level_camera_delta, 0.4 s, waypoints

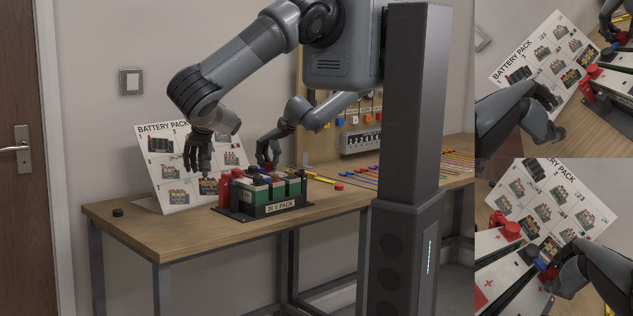R 101 415 1765, 0 100 0, -79 0 61, 23, tips 17 25 124, 25 65 125, 6 65 124, -14 59 121. L -107 383 1563, -1 100 1, 38 1 -93, 45, tips 17 -16 124, 26 -77 125, 6 -78 124, -15 -77 121. Base. Camera 538, 0 22 98, 100 0 0

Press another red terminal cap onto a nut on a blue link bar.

R500501501500500500486t503524493i499484495m500493498r500501500 L500500501499500500499t500501500i500500500m500499500r500500500 B500500500
